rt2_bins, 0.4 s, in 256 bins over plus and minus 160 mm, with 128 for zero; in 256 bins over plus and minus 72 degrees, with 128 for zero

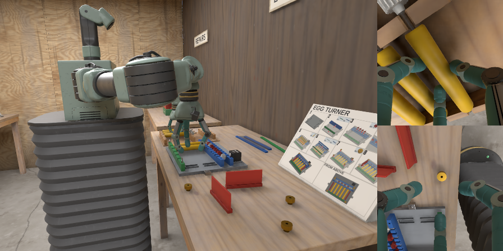R 338 -299 162, 0 0 -100, -85 53 0, 55, tips 0 -36 147, 31 18 147, -31 18 146. L 424 406 34, 0 0 -100, 0 -100 0, 39, tips 0 23 148, 25 -15 147, -25 -15 147. Base. Camera 171 -1009 387, 22 95 -21, 97 -23 -2

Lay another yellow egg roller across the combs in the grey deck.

0 128 128 128 128 128 128 156 128 128 128 128 128 128 128 128 128 128 127 135 128 128 128 216 128 122 125 126 131 127 129 131 127 128 128 128
